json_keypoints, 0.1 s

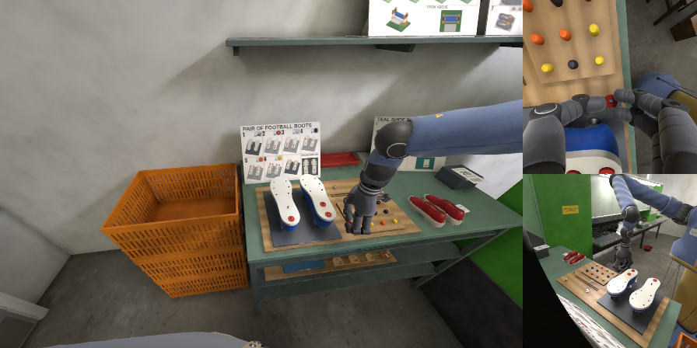R 616 -136 78, 1 0 -100, -95 -30 -1, 10, tips 0 -17 159, 15 15 160, -15 15 160. Base. Camera 136 26 638, 72 29 -64, 37 -93 0
{"arm": {"points": [615.4, -136.5, 197.8, 630.3, -131.9, 77.9, 602.2, -140.9, 77.7], "thumb": [0.0, -17.2, 158.6], "index": [15.2, 14.9, 159.7], "middle": [-15.2, 14.9, 159.7]}, "base": [0.0, 0.0, 0.000]}

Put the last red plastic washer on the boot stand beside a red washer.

{"arm": {"points": [614.2, -119.2, 245.7, 624.0, -118.7, 125.7, 604.0, -120.2, 125.7], "thumb": [0.0, -14.7, 158.2], "index": [15.2, 13.3, 159.0], "middle": [-15.2, 13.3, 159.0]}}
